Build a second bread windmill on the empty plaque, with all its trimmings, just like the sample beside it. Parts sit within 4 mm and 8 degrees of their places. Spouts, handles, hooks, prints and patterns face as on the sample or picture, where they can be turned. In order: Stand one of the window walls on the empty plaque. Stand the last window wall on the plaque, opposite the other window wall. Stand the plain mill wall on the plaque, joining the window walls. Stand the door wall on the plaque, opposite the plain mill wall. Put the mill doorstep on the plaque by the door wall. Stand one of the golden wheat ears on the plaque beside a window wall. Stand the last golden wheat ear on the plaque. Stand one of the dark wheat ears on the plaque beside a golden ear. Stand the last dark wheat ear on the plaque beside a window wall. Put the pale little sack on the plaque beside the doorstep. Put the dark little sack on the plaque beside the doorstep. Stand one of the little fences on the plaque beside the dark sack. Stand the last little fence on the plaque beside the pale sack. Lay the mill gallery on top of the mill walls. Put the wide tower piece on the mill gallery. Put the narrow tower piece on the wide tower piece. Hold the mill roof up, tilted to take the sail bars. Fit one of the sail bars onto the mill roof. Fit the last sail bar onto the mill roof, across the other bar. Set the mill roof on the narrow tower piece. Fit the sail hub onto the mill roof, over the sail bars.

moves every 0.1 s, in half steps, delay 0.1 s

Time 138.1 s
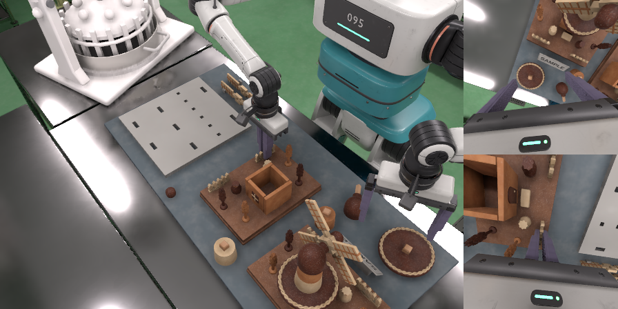C550 R509740447500600500439500580009e473651509 L575709367500600500407500536128e650649370

hold
hold
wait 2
R500488500 L507510503500502500460
R500472500 L518522505500506500460
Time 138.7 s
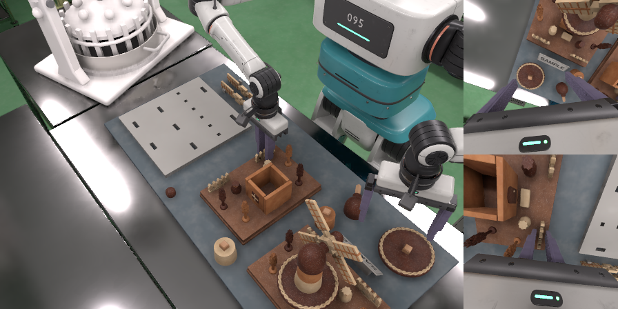C550 R509741447500600500439500580023e473651509 L575709367500600500407500536128e650649370

R499446503500496500500 L540532510500514500460
R498426504500490500500 L557542515500520500500
R488416515500480500500 L560560516500526500460
R477416531502472499500 L551576512500528500460
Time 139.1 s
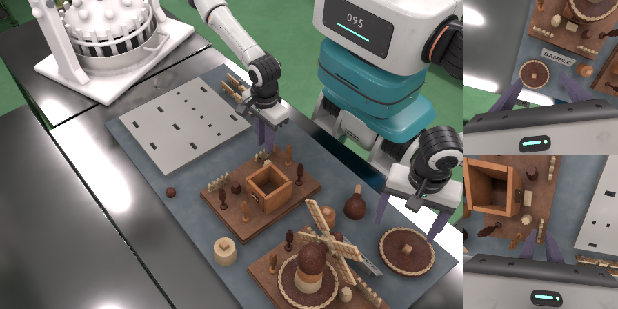C550 R509727448500600499435500576023e472644513 L585717370500600500412500547078e661654376

R463432550502468499500 L532580508500528500472
R451452565500468500500 L515576505500524500500
R445470574500468500500 L506558501500516500500
R443482577502468499500e494500597 L503536501500508500500
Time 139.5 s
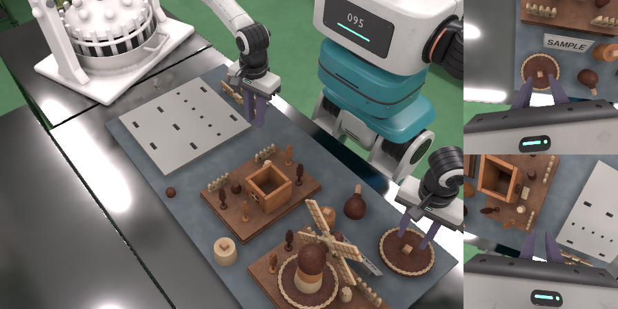C550 R500714460500600499419501558023e469640531 L591734372500600500423500564041e665656378

R447484572503470501500e500498588 L500516500
R455482563501474502500
R469482544501484502500
R481486526502492499500
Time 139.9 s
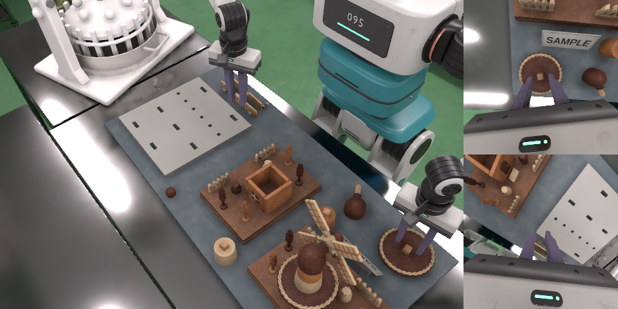C550 R489710474500600499408500540023e470640548 L591737372500600500424500565041e665656378

R490494511
hold
R500500500
hold
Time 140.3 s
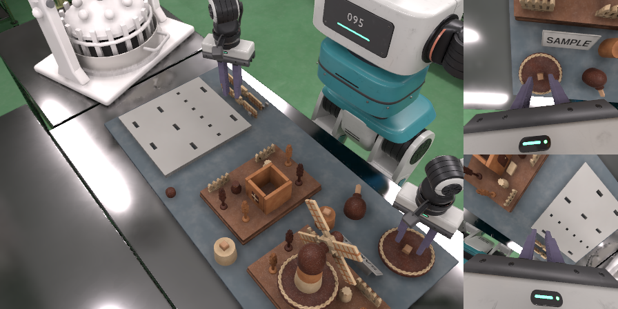C550 R488709477501600500408501538023e470640550 L591737372500600500424500565041e665656378

L500502500
L499510498
L499520498
L501526497500498500500
L499524498
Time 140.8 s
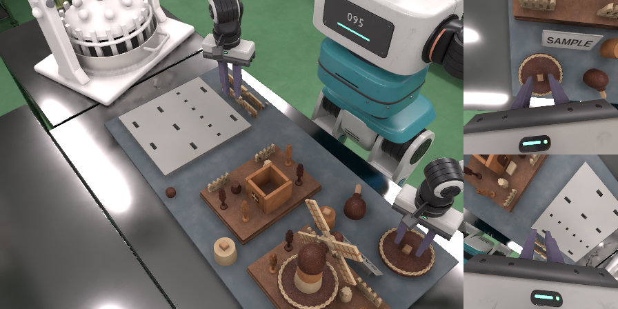C550 R488709477501600500408500538023e470640550 L591740371500600500424500565041e664656377

L500514500
hold
hold
L500500500500500500472
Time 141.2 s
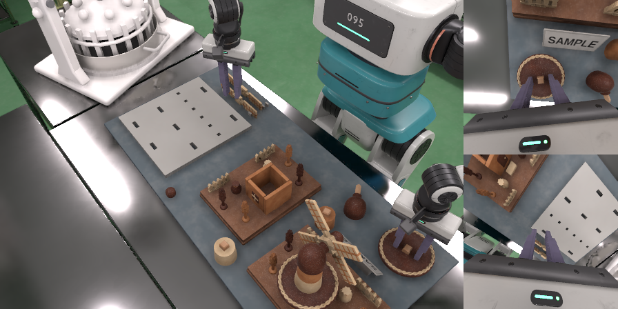C550 R488708477501600500408500538023e470640550 L591743371500600500424500564041e663656377

hold
hold
hold
hold
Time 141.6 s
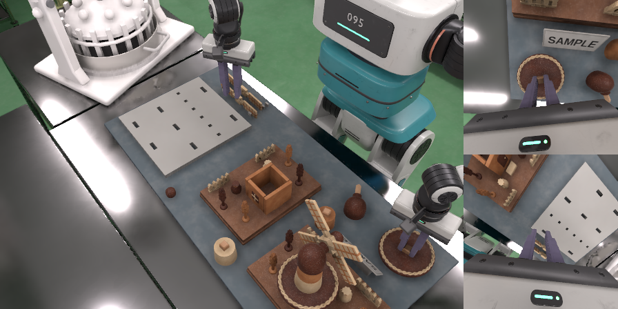C550 R488709477501600500408500538023e470640550 L591743371500600500423500564017e663656377

hold
L498488501500500500495
L497472502
L482448509500502500500
L466432517500504500500
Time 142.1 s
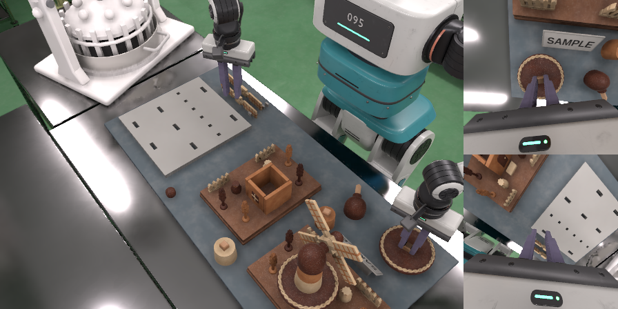C550 R488708477501600500408500538023e470640550 L589737372500600500424500565016e663656377

L445432526500506500500
L430440536500508500500
L421450539500508500500e420474464
L417458542500506500500e412466467
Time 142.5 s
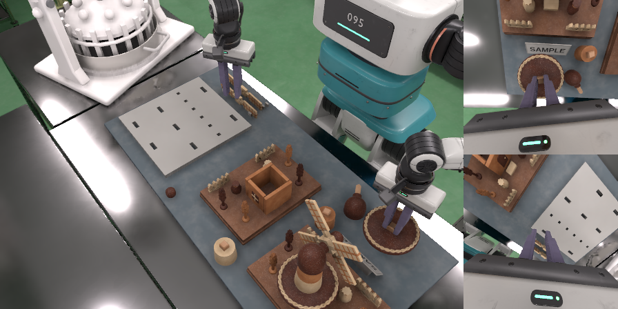C550 R488709477500600500408500538023e470640550 L575724379500600500427500569016e649652370

L416464543500506500500
L414470544501506502500
L412474545501506502500
L412476545501506502500
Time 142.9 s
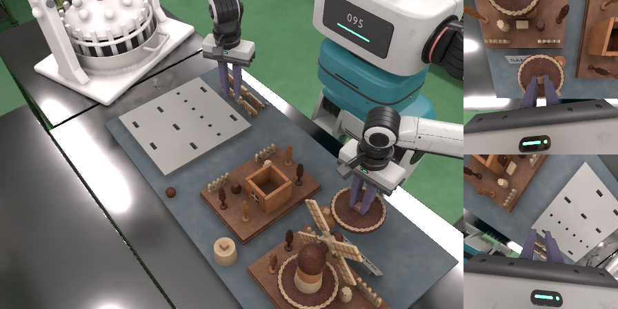C550 R488708477500600500408500538023e470641550 L556717389501600500431500572016e627646365

L412480545501508502500
L412484545501508502500
L411486546498506501500e399482517
L411488546498506501500e402480525
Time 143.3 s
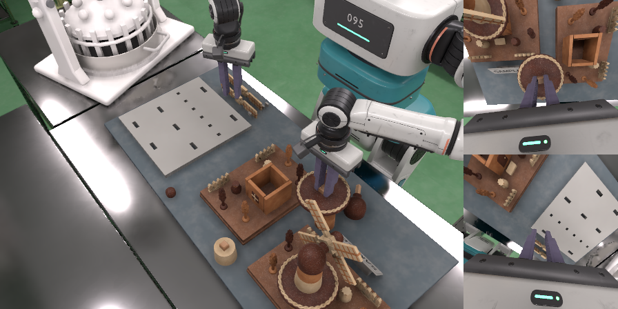C550 R488708477500600500408500538023e470640550 L537714399501600500434501576016e604643367

L411494546499506503500
L412500545501508502500
L416506543501506502500
L427512538499504503500
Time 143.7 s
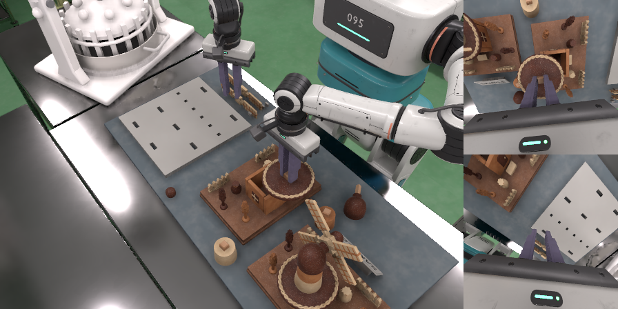C550 R488709477500600500408500538023e470641550 L517714409501600500438500579016e584642375

L451518524499504503500
L474520512
hold
hold
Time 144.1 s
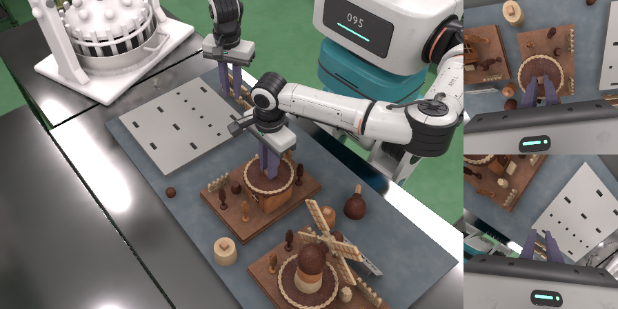C550 R488709477501600500408500538023e470641550 L510718413500600500440500580016e577644379

L500498500
hold
L500500500
L502502499
L502506499
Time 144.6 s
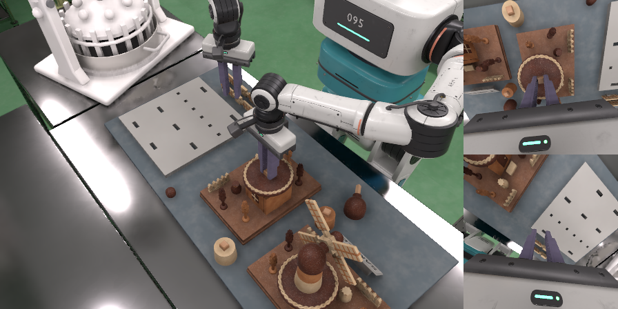C550 R488709477501600500408500538023e470641550 L510718413500600500440500580016e577645379

L500510500
L500514500
L500514500
L500512500
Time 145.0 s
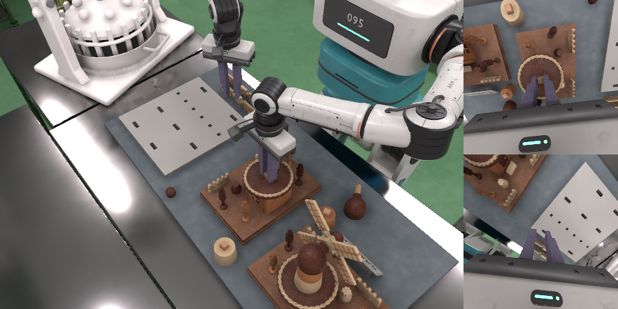C550 R488709477501600500408500538023e470641550 L510721413500600500440500580016e577646379

L500506500
hold
hold
L500498500
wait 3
L500500500500500500515
L500502500
hold
hold
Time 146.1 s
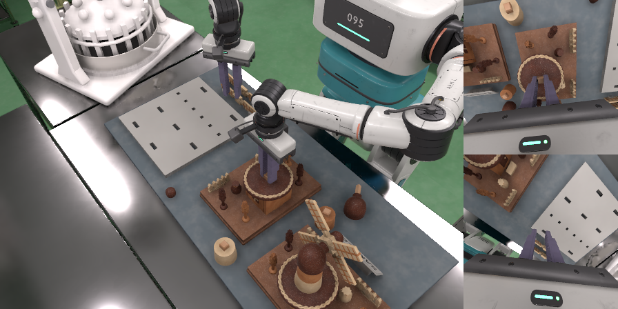C550 R488708477501600500408500538023e470641550 L510721413500600500440500580016e577646379

hold
hold
hold
hold
L500486500
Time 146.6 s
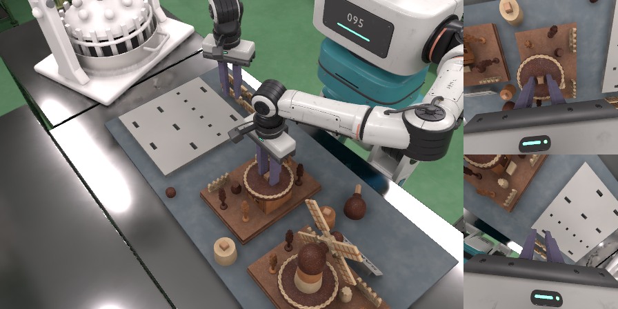C550 R488709477501600500408500538023e470641550 L510722413500600500440500580031e577647379

L498470497500500500510
L486454478498498501500
L470450457495496503500
L454464437493496507500
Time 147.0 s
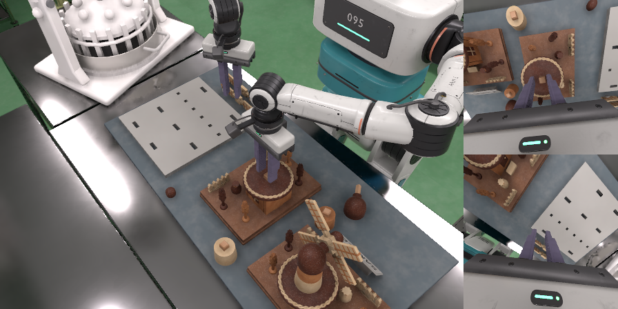C550 R488708477501600500408500538023e470641550 L507713408499600498438500579031e577643379

L443486420494496509500
L441506412492496510500
L440522415492494510500
L442538418492494510500
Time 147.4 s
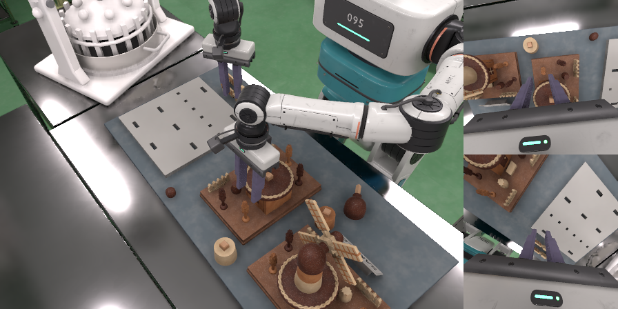C550 R488709477500600500408500538023e470641550 L494713390492599493435500576041e573645382

L446550423490494511500
L453562438490496511500
L461566451492496510500
L476556470
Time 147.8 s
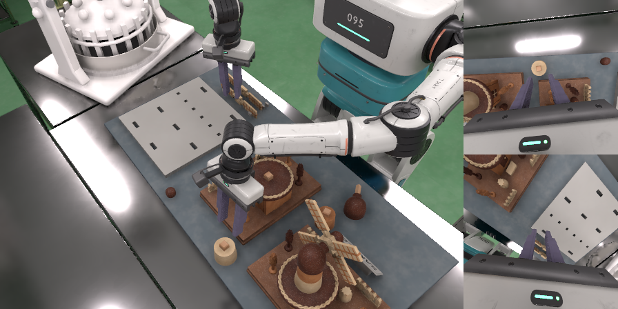C550 R488709477500600500408500538023e470641550 L484725376486598488433500574041e568652385

L487538487497498502500
L495520496
hold
hold
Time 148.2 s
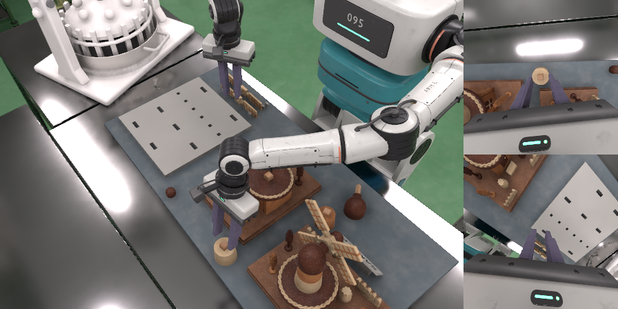C550 R488709477501600500408500538023e470641550 L482731374485598486432500573041e567655387

hold
L498510497
L496520493
L494526494500502500500
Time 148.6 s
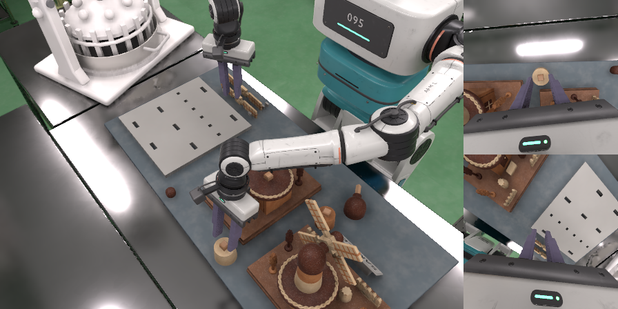C550 R488709477501600500408500538023e470641550 L482733373485598486432500573041e566657387

L495524496
L499516498
hold
hold
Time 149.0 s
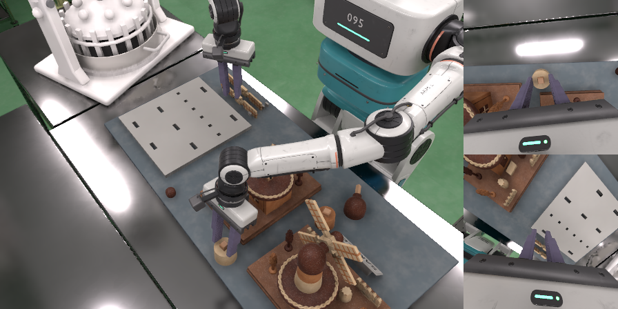C550 R488709477501600500408500538023e470641550 L481736373485598486433500574041e565659388

L500498500500500500472
hold
L497500499
hold
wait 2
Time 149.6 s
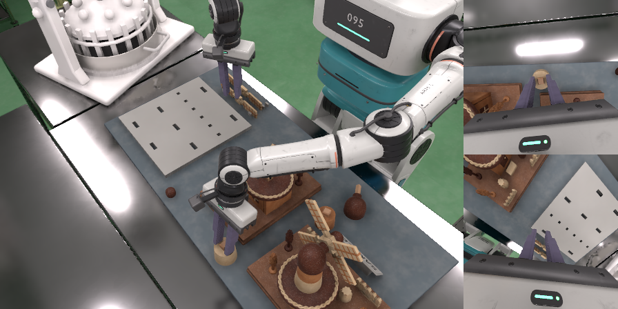C550 R488709477501600500408500538023e470641550 L481736373485598486433500574017e565659388

hold
hold
L502488499498500501496
L503472501
L502448503
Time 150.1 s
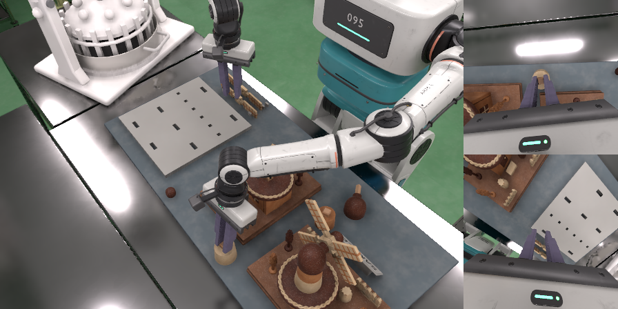C550 R488709477501600500408500538023e470641550 L481734372485598485433500574016e566657387

L507428510502502499500
L516414521502504499500
L526412536
L537418550500504500500
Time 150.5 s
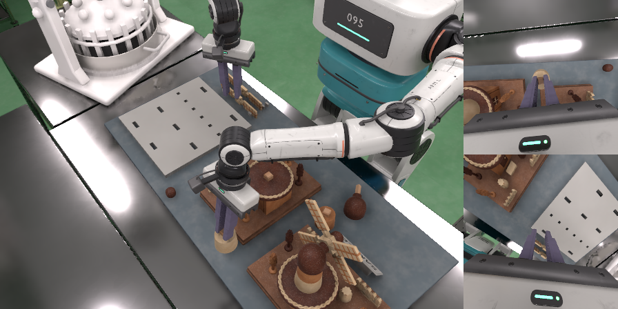C550 R488709477501600500408501538023e470641550 L484718376484598486434500575016e570647384

L544428560500504500500e535448480
L550442570502504499500
L554454577502504499500
L558468582502504499500
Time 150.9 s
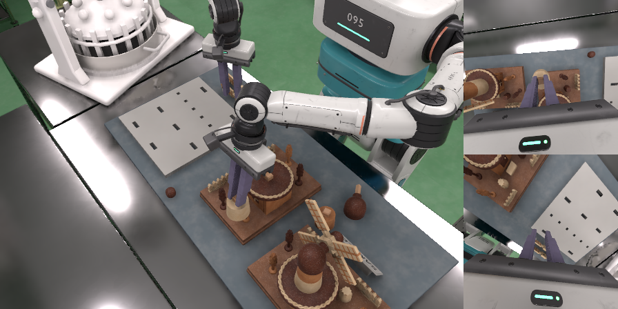C550 R488709477501600500408501538023e470640550 L494704390483598486436500577016e578638379

L559480584501504497500
L557498580501504497500
L551514572502504499500
L533524548
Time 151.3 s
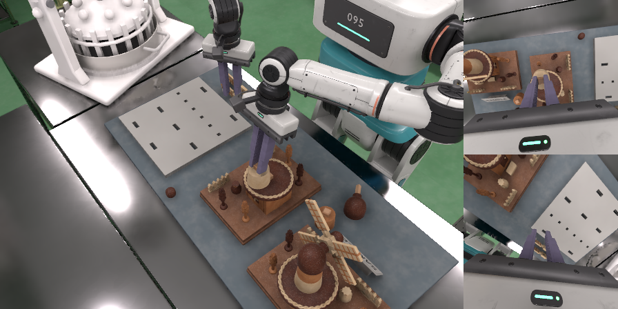C550 R488709477501600500408501538023e470640550 L506701407483598486439500579016e582635378

L515526524502502499500
L507518510
L502506503
hold
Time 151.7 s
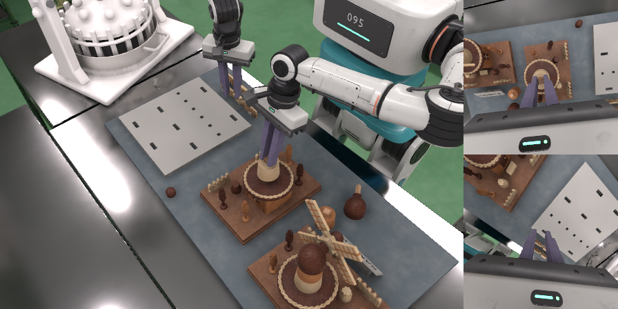C550 R488709477501600500408501538023e470640550 L510705412483598487440500580016e582636377

hold
L500506500
L499512498
L499514498
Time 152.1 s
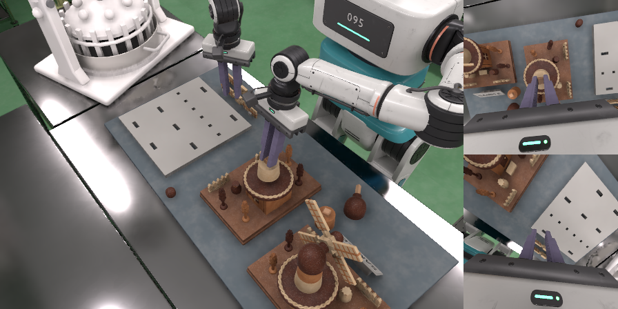C550 R488709477501600500408500538023e470640550 L509706412483598487440500580016e582637377

L500516500
L500520500
L500522500
L499516498
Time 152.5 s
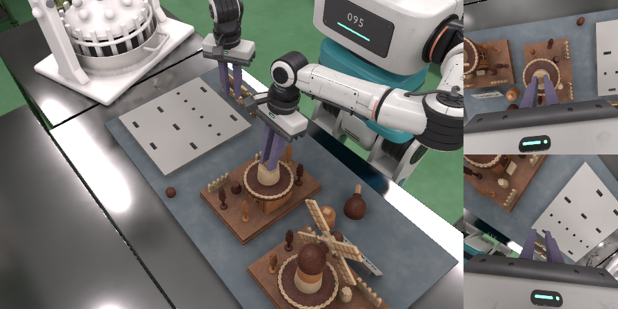C550 R488708477500600500408500538023e470640550 L509710412483598487440500580016e582639377

L500508500
hold
hold
L500500500
hold
hold
hold
L500500500
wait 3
L500500500500500500515
L500502500
L500504500
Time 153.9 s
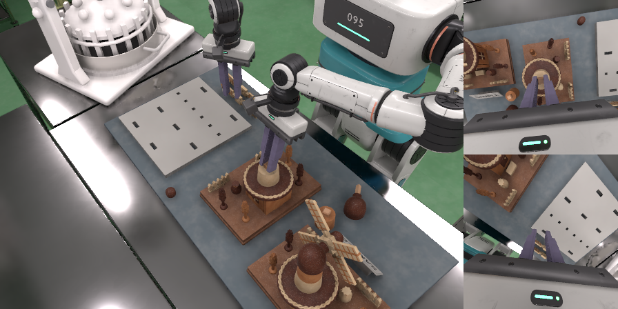C550 R488708477501600500408500538023e470640550 L509710412483598487440500580016e582639377

hold
hold
hold
L503486501
L507472500502500499510
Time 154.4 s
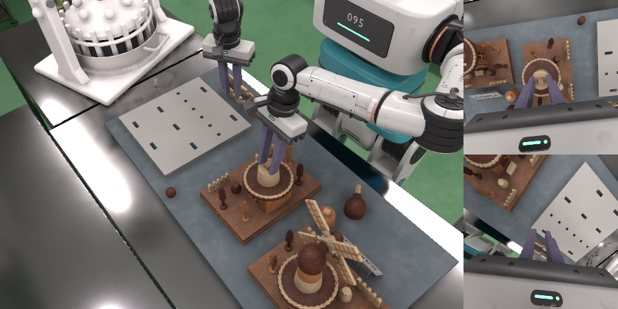C550 R488709477501600500408500538023e470640550 L510710412483598487440500580031e582639377

L529460493503496498500
L553458482505490497500
L574482467507484493500
L584510457509482492500
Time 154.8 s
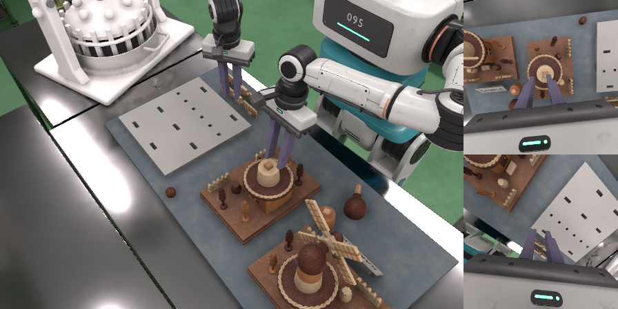C550 R488708477501600500408501538023e470640550 L518702409486598490436499577039e591636373

L585534455509480492500
L582548457509480492500
L572564461508480490500
L561574465508480490500e555530486
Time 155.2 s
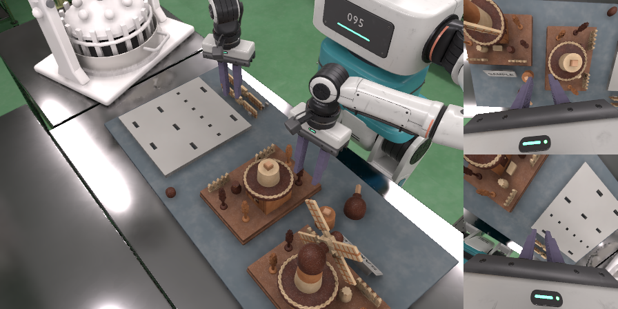C550 R488708477501600500408501538023e470640550 L536711400492600495425498566041e608643366

L546580475508482490500
L531580485506484491500
L516562492504490495500
L507538496501496497500
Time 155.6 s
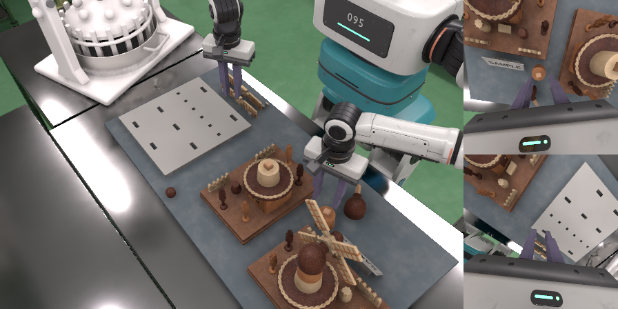C550 R488709477501600500408501538023e470640550 L545728395500600500417500556041e614650365

L502518499500498500500
hold
hold
hold
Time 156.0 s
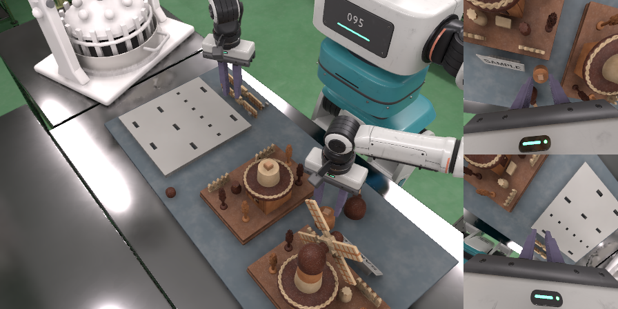C550 R488709477501600500408500538023e470640550 L546731395500600500416500554041e614651365

hold
L500510500
L500520500
L500526500
L500524500
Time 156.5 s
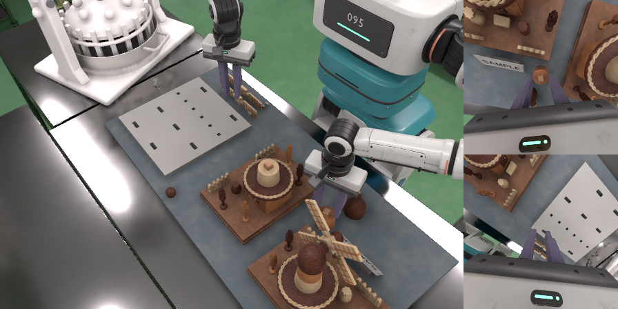C550 R488709477501600500408500538023e470640550 L546735395500600500416500554041e613653365

L500514500
hold
hold
L500500500500500500472
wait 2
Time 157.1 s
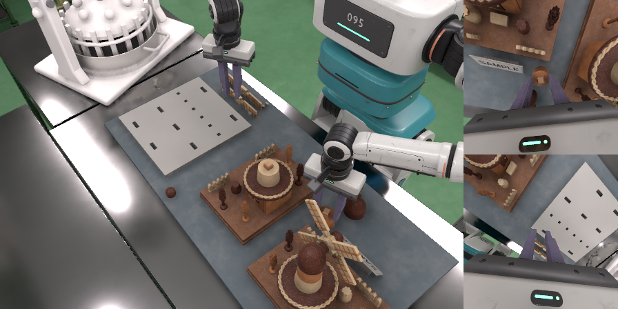C550 R488709477501600500408500538023e470640550 L546737395500600500416500554041e613654365

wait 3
L500500500500500500496
hold
hold
L500488500
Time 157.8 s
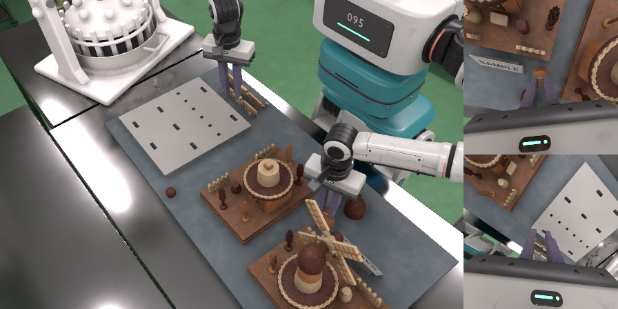C550 R488709477501600500408500538023e470640550 L546737394500600500416500554016e613654365

L498472501500502500500
L492446503500506500500
L487424506500510500500
L477412512499514498500e475458506
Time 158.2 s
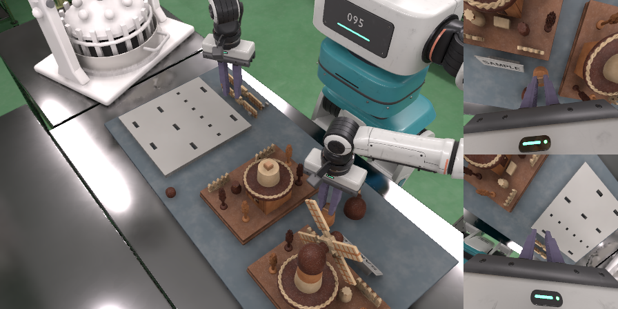C550 R488709477501600500408500538023e470640550 L544728395500600500418500557016e613649365

L466410517499516498500e462452511
L455412522500516500500
L448418526500516500500
L443424530500516500500
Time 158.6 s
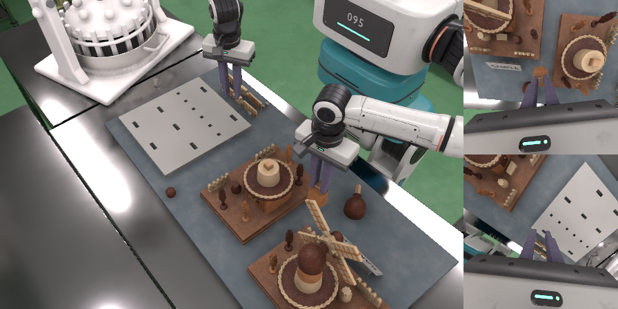C550 R488709477501600500408500538023e470640550 L536709399500600500425500566016e603640368

L438430533500516500500
L430438536500516500500
L426446536500514500500
L427470538501514502500
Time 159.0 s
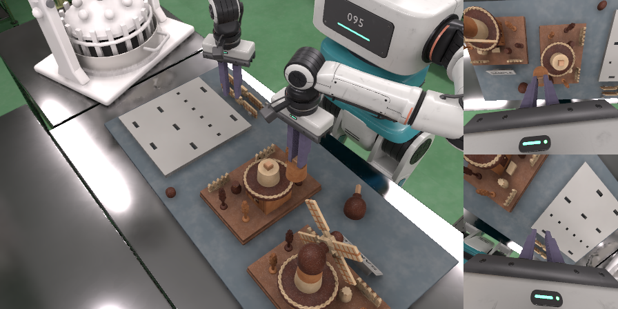C550 R488709477500600500408500538023e470640550 L522694407501600500434500575016e587633376

L435492535499512503500e441490538
L458512520e463498524
L483522506499502503500e487508506
L497518499e499508498
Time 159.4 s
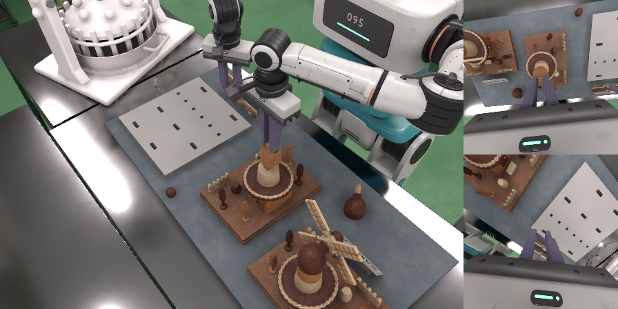C550 R488709477500600500408500538023e470640550 L510693413500600500439500579016e578633381

hold
hold
hold
L500506500
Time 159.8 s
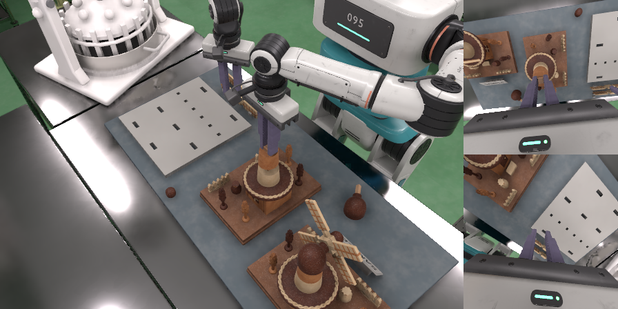C550 R488708477501600500408500538023e470641550 L510694413500600500439500580016e578634381

L500512500
L501516502
L501518502
L500520500
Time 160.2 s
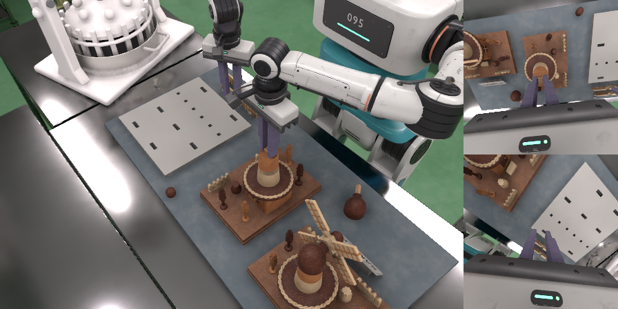C550 R488708477501600500408500538023e470640550 L510697413500600500439500580016e578635381

L500522500
L500514500
hold
hold
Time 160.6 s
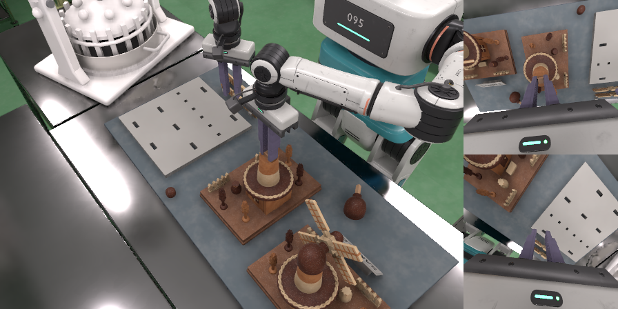C550 R488709477501600500408500538023e470641550 L510700413500600500439500579016e578636380

L500500500
hold
hold
hold
L500500500
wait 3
L500500500500500500515
hold
L500502500
hold
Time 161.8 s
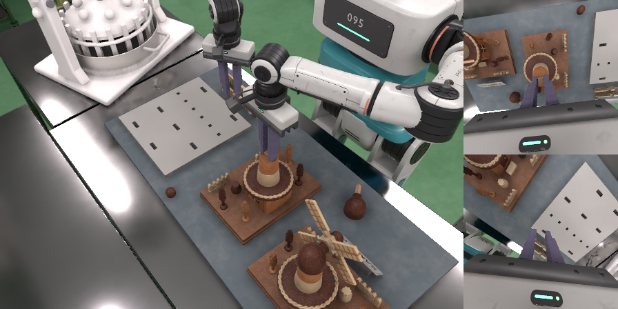C550 R488709477501600500408500538023e470641550 L510700413500600500439500580031e578636380

hold
hold
L499488498
L503472498500500500540
L522458493502496499540
